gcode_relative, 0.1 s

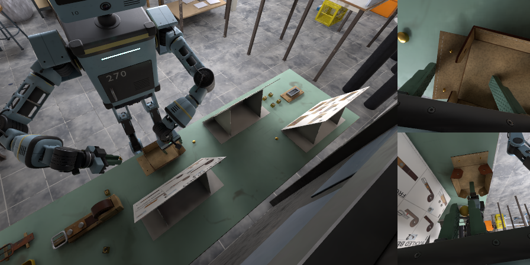R 452 -202 1015, -2 65 -76, -99 -13 -9, 17. L 407 71 824, -2 20 -98, 9 -98 -20, 92. Base. Camera 932 -102 1795, -46 30 -83, 50 86 3

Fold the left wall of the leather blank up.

T1 G91 G1 X0.0 Y0.0 Z0.0 A0.0 B0.0 C0.0 S0.1
T2 G91 G1 X0.5 Y-1.8 Z1.7 A2.1 B0.1 C0.0 S81.8
